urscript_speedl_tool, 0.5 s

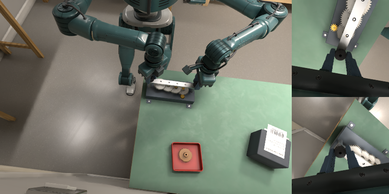R 51 627 377, 0 100 -1, 75 0 67, 27. L 248 625 355, 0 100 0, -2 0 100, 27. Base. Camera 735, 4 91 42, 100 -5 0

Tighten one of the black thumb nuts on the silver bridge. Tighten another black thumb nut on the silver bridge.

speedl(in_tool([-0.001, 0.002, 0.000, 0.01, -0.01, 1.98]), a=5) # right
rq_move(202) # right
speedl(in_tool([-0.001, -0.001, 0.002, 0.01, 0.00, 1.98]), a=5) # left
rq_move(203) # left
set_base([0.000, 0.000, 0.000])
